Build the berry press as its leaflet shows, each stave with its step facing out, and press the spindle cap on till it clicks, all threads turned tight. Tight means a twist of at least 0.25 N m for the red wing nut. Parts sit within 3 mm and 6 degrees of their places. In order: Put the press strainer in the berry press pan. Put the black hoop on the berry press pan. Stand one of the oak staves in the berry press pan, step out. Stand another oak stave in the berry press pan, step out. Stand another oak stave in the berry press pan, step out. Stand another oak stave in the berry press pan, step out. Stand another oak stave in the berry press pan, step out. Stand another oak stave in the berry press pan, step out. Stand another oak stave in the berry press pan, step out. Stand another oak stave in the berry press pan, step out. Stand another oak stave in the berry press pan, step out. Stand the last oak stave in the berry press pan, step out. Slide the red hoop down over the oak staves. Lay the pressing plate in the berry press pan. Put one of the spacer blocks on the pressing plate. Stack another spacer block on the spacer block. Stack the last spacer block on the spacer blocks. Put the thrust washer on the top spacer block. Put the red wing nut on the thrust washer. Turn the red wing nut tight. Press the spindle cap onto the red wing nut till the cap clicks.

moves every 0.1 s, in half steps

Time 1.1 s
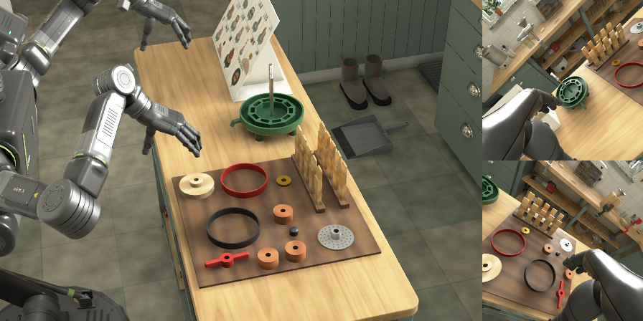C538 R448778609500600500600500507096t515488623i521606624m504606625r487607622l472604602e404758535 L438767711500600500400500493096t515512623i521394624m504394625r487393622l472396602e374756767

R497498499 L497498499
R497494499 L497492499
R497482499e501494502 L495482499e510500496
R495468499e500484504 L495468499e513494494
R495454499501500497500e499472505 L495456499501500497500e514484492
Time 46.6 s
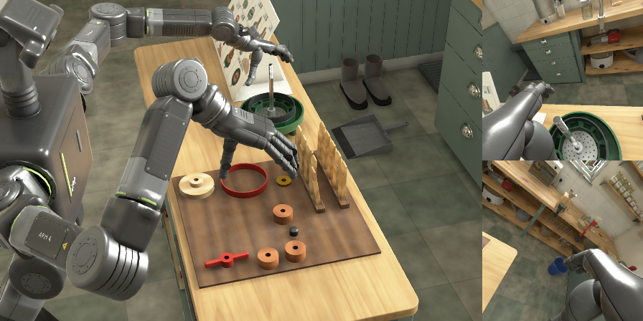C538 R497717511507600494600493505096t515488623i521606624m504606625r487607622l472604602e440715454 L509798721521595478427501432096t516536606i521370606m504369608r487369604l470377586e403746703

L499404498
L499422498
L499446498
L499472498
hold
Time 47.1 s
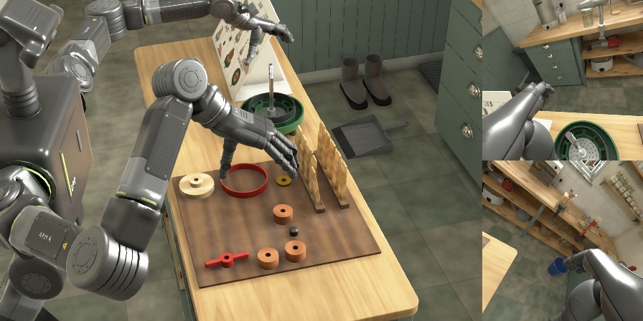C538 R497717511507600494600493505096t515488623i521606624m504606625r487607622l472604602e440715454 L509784721521595478427501432096t516536606i521370606m504369608r487369604l470377586e403743703

hold
hold
Lt500499502i500502503m500505502
Lt501493507i498508509m499530508r500517508l499501501
Lt500485513i496517514m500568495r500558507l502531519
Lt501481514i495519513m502574473r502583478l507569510
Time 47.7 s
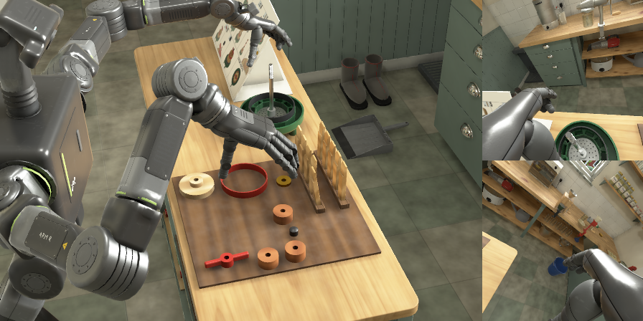C538 R497717511507600494600493505096t515488623i521606624m504606625r487607622l472604602e440715454 L509785721521595478427501432096t516529613i519378615m503405615r487394614l470384594e403743703

Lt500483510i497517509m503551460r502566459l509577477
Lr502530458l506549457
Lt499495502m501507489r501507479l502514467
Lm500501497l500501486
Lt499498501i499502501r501500497l501500495
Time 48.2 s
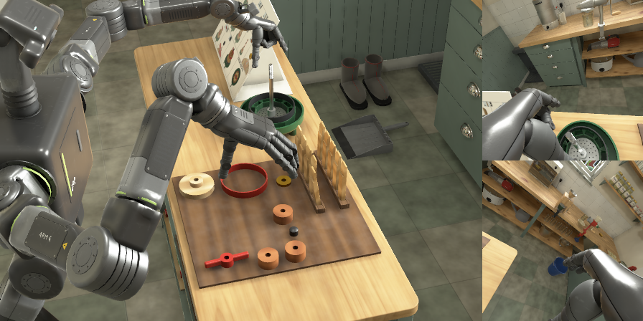C538 R497717511507600494600493505096t515488623i521606624m504606625r487607622l472604602e440715454 L509785721521595478427501432072t516512623i516395624m506457576r490460568l478461562e403743703

L510500482500504500500t499493501i499506501l501500497
L525506461500508500500t500488501i500511501
L544522433501516497500t500488501i500513501e533528492
L557540413502520499500t500488500i500513500
L566548401502524499500t500488500i500512500
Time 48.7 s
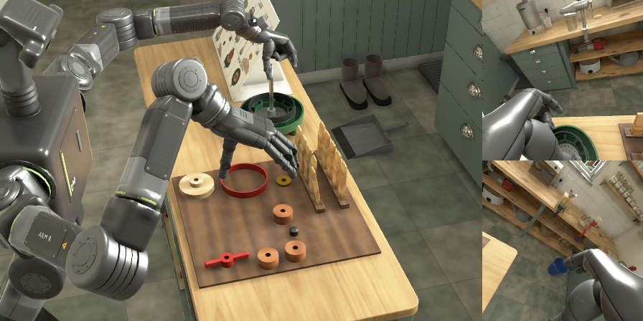C538 R497717511507600494600493505096t515488623i521606624m504606625r487607622l472604602e440715454 L519790707519595476419501441046t515496625i515413625m506456575r490460566l479461560e409749701

L570550399500528500500t500488500i500512500
L569544402499534498500t500488500i500512500
L570540403500540500500t500489500i500512500
L570532408500544500500t500491500i500512500
L567526414500544500500t500491500i500505500
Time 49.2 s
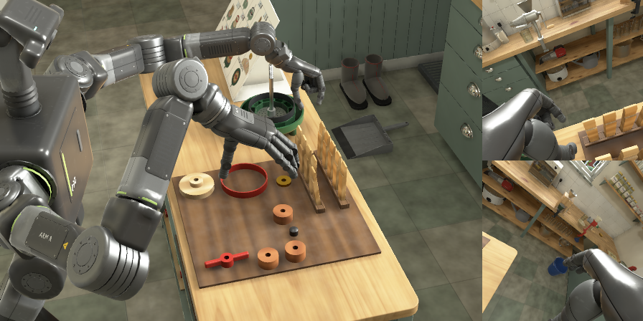C538 R498717511507600494600493505096t515488623i521606624m504606625r487607622l472604602e440715454 L537801683509595471404500471020t515479625i515431626m506456575r490460566l479461560e428762691

L550526437500532500500t500499500
L528530462500518500500t500496499i500507499m500500499r500500499l500500499
L509522485500508500500t500497500i500502500r499500500l501500500
Lt500495499i500504499l501500500
Lt500501500i500498500r500500501l500500501
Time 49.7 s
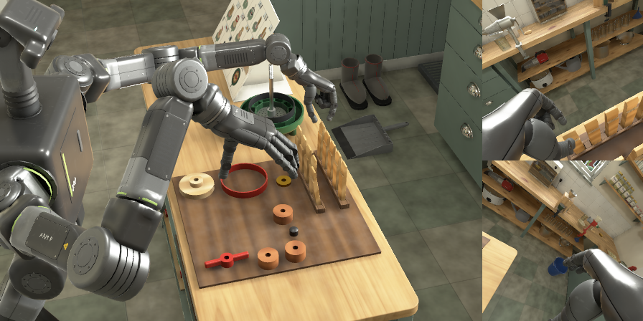C538 R497717511507600494600493505096t515488623i521606624m504606625r487607622l472604602e440715454 L542807676505595469401500483012t515473624i515436625m506456574r490460566l479461559e438766684

Lt500499500
hold
L499504498t500497500i500503500
L499518498t500496500
L498530497500502500500t500496500
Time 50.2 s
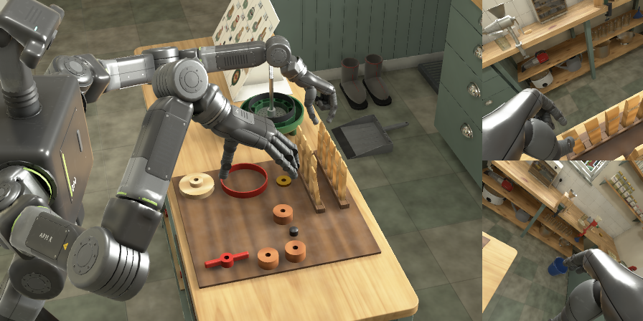C538 R498717511507600494600493505096t515488623i521606624m504606625r487607622l472604602e440715454 L542809676505595470401500483009t515470624i516437625m506456574r490460566l479461560e438766683

L498536497t500496500i500503500
L499528498499502498500t500496500i500503500m500500501
L497516499i500503500
Lt500496500i500504500
hold
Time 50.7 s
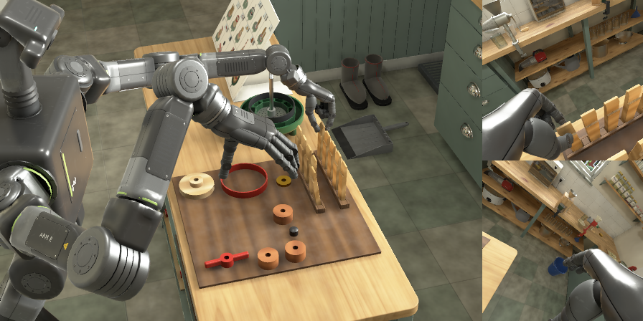C538 R498717511507600494600493505096t515488623i521606624m504606625r487607622l472604602e440715454 L542815676505595469401500484001t515465624i516441625m506456575r490460566l479461560e438769682

Lt499496500i500504500
Lt499496500i500504500
L499488498t500499500i500499500
L499468498t501496498i501504498m500500499r500500499l500500499
L499450498t501492497i501508497m500500497r500500497l500500497
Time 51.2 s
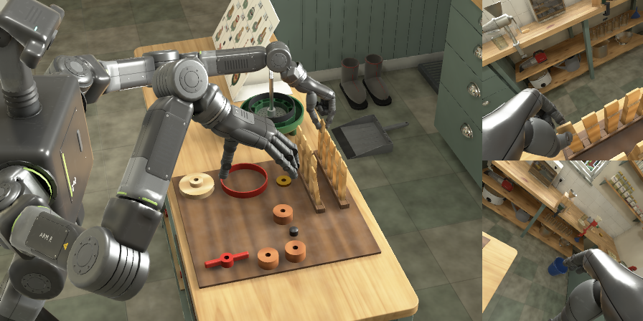C538 R498717511507600494600493505096t515488623i521606624m504606625r487607622l472604602e440715454 L543811676505595469401501484000t515463624i516443625m506456574r490460566l478461560e438768683

L497444499t501490496i502511496l501500497
L496454498m500500497r500500497
L496472498m500500497r500500497l501499497
Lm500500497r500500497
L499496498m500500497r500500497l500500498
